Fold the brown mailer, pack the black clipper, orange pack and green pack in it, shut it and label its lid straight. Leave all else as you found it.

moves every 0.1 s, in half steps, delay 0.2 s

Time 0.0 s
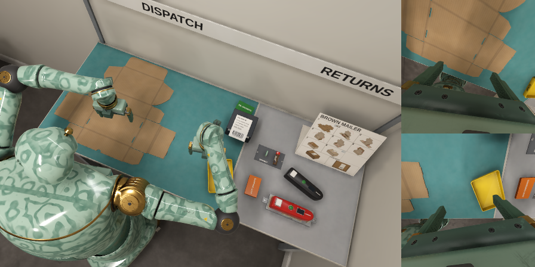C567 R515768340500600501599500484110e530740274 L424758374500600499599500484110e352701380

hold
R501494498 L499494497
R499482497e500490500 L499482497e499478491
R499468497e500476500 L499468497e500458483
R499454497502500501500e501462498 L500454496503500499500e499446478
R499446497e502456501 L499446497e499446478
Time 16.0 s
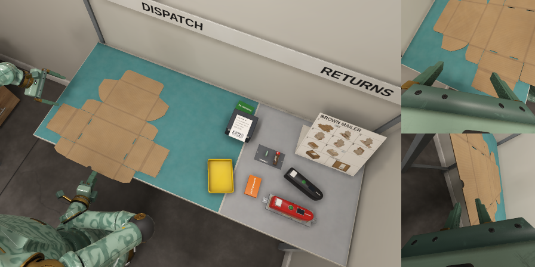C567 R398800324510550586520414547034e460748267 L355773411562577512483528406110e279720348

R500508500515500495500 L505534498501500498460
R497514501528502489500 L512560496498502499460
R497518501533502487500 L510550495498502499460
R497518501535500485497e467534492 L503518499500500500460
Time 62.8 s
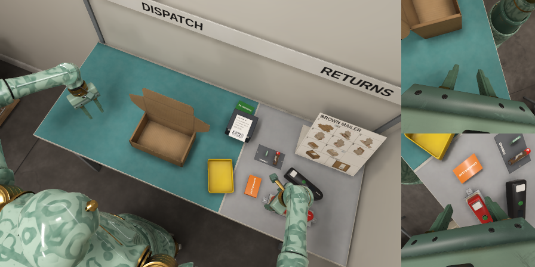C567 R585776297492599514569495572075e559699228 L399770382525592468422500438042e337696351

R559496473501534509500
R537498482502522505500
R514500492
hold
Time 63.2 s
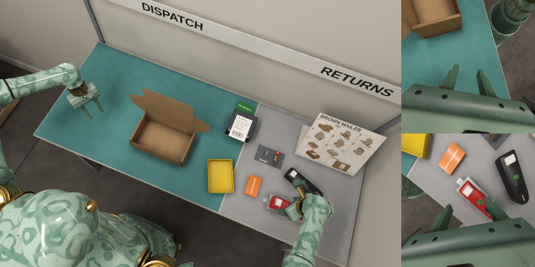C567 R597775292489598518585500553075e559700228 L399770382525592468422500438042e337696351

hold
hold
hold
L499498497
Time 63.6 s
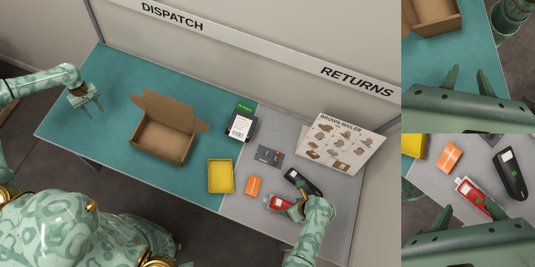C567 R598775291489598518586500552075e559700228 L399770382525592468422500438042e337696351

hold
L499498497
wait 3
B500498501
B499491506
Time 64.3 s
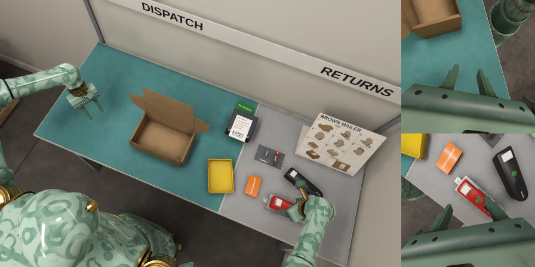C567 R598775291489598518585500552075e559700228 L399770381525592468422500438042e337696351

B498482514
R503500497499500502500 B497472522
L503498497500500500500 B497464528
B497458532
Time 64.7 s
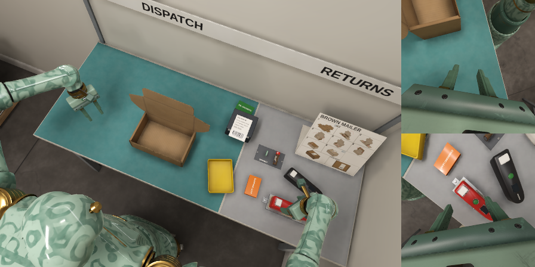C567 R601775294489598518584500554075e562700229 L400770378526591469423500436042e338696348

B497454536
B496451538
B496451538
B496453536
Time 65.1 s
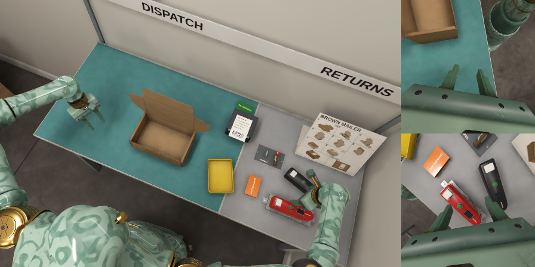C567 R612775303487598516578500562075e578700235 L403770368529591472430500429042e344696333

B497456534
B497462530
B497469524
B498478517
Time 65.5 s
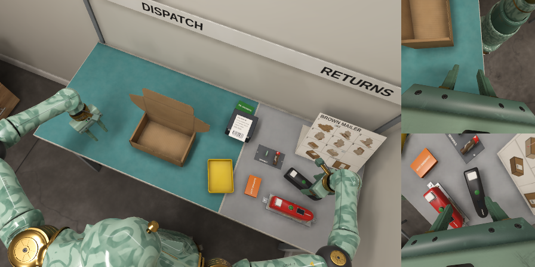C567 R622775314485598515571500570075e596700244 L408770357532591475438500422042e353696315

B499487510
hold
hold
hold
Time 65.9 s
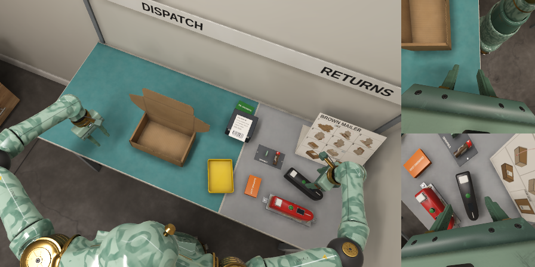C567 R626775320484598514568500573075e605700249 L411769353533592476441500419042e358696307

hold
hold
hold
hold
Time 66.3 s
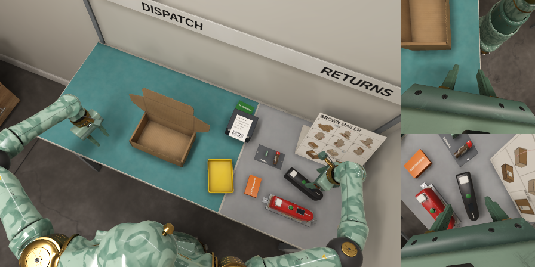C567 R626775320484598514568500573075e605700249 L410770353533591476441500419042e358696307

R502520488
R508542477500502500500
R508556479
R504552489
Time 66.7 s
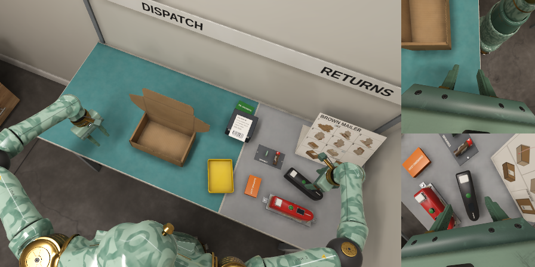C567 R626778318484598514568500573075e605701249 L410770353533591476441500419042e358696307

R501532496501500498500
R501512498
hold
hold
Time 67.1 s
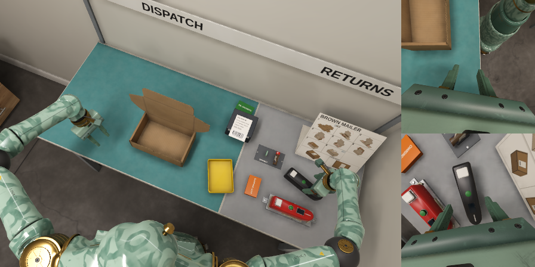C567 R627787316485598514569500572075e605704249 L410770353533591476441500419042e358696307

hold
hold
R499516504
R498536506
R499546508
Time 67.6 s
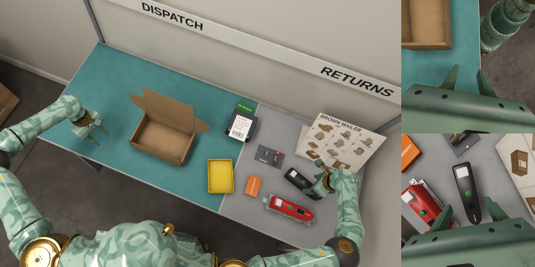C567 R627787316485598515569500572075e605704249 L410770353533591476441500419042e358696307

R499544508500500500494
R497540508
R496534505500498500493
R497520503
